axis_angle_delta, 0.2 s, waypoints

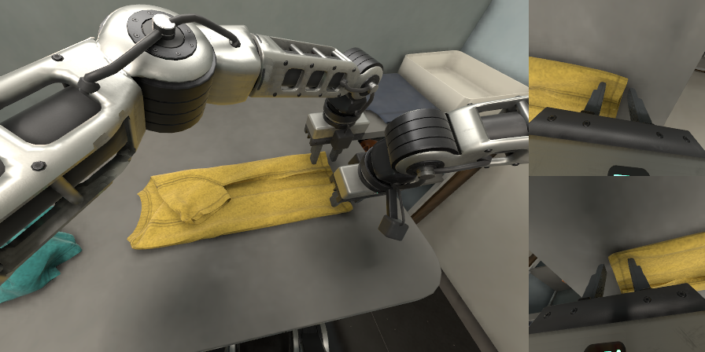R 364 -166 803, 27 6 -96, -19 98 0, 39. L 485 -142 801, 10 2 -99, 19 -98 0, 39. Base. Head 0 50. Camera 117 0 1174, 64 0 -77, 0 -100 0

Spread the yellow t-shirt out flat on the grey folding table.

right position: 0.1 0.0 -0.3
left position: 0.0 0.0 -0.2
base: 0.0 0.0 0.0
